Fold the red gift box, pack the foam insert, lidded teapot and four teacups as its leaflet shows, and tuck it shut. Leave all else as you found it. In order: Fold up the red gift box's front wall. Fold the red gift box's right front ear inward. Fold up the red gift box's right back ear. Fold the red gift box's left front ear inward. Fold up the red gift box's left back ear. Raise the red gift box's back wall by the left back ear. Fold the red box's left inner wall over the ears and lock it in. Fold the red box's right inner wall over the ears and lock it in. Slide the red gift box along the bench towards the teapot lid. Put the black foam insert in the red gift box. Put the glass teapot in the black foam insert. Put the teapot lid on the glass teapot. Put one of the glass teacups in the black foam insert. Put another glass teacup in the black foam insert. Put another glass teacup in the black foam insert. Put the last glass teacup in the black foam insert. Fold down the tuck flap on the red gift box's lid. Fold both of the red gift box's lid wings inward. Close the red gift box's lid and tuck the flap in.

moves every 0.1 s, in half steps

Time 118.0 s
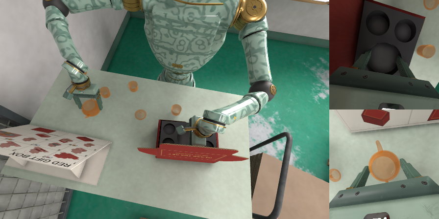C565 R418679331499594466400500504086e390610415 L529675296472596501504500600072e602638336

L504546501501500514500
L503556500
L500558500500500503500
L500554503
L501542501
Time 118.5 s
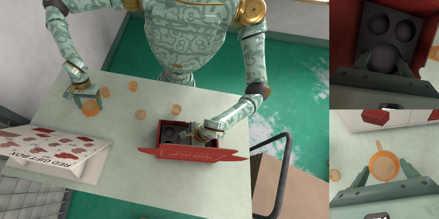C565 R417679331499594466400500504086e390610415 L529689296466594502505500600072e603646342

L501530501
L500516500
hold
hold
hold
hold
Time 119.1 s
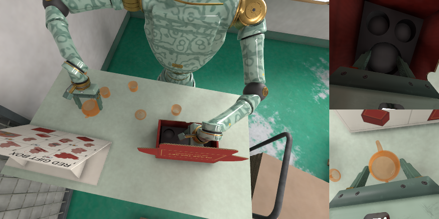C565 R418679331499594466400500504086e390610415 L529693296467594502504500600072e602648343

hold
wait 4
R524466494
R550438486
R582436476
R603452471 L501498501499498501490
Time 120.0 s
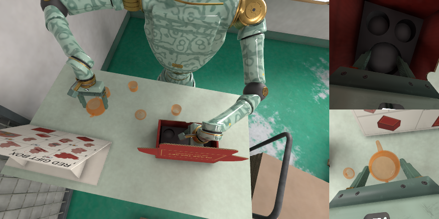C565 R430668327499594465400500504086e392608409 L529693296466594502504500600072e602648343

R611468468 L500498500499498501490
R615478466500500500500 L500496500499500501490
R618484466e552486402 L500482503
R620484467 L500462506
R618482469500500500500 L502434513
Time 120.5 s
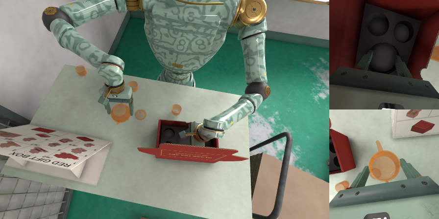C565 R461663318498594466400500504086e403605385 L529688297466594501504501600062e603647342

R617484467 L503414521500500500493e516470482
R618488466 L502402525
R618492466 L507404525503498500491
R617494467499500499500 L535426515505480494500
R618498469 L565454504508458491487
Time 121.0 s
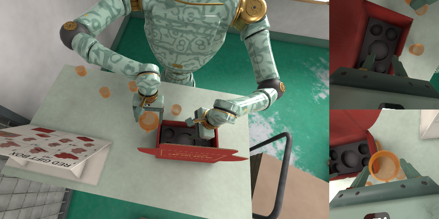C565 R492661309498594466400500505086e426603363 L534666302468595499494499600034e610636338

R620498467 L593476497509440490500
R620498464 L613486496509428490487
R620498464499500499500 L623490497506422490500
R615500466 L625490498505422491488e582468543
R607504469 L623490497504422493500
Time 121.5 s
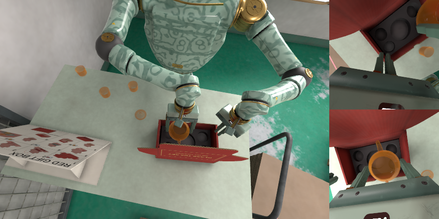C565 R523662300498594467400500505086e457604352 L564663300481597487433497575006e631626345

R590506473 L624490495502422494494
R554504484497500500500 L624490495498422496500
L620490497496424499500
R497498500499500499500 L608490499494430500500
L592490499494442500500
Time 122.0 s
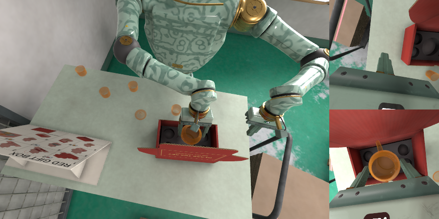C565 R533662297498594466400500505086e471605352 L595660299495597476401499516000e648617360

L555494498496464499500
R500500500 L521498500
hold
hold
hold
L500498500
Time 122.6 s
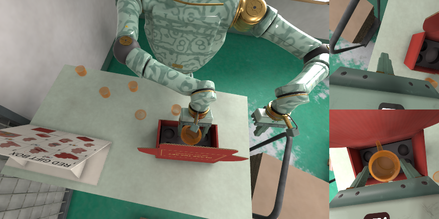C565 R533663297498594466400500505086e471606352 L600660299499597474400500506000e651615364

hold
hold
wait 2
R494524495500502500500
R488552489
R488570492500502500500
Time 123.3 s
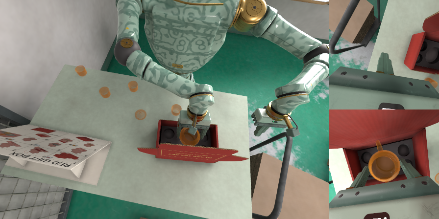C565 R532668295498594466400500506086e471609352 L600660299499597474400500506000e651615364

R494572498
R499564501
R499554501
R499542501
R501534501
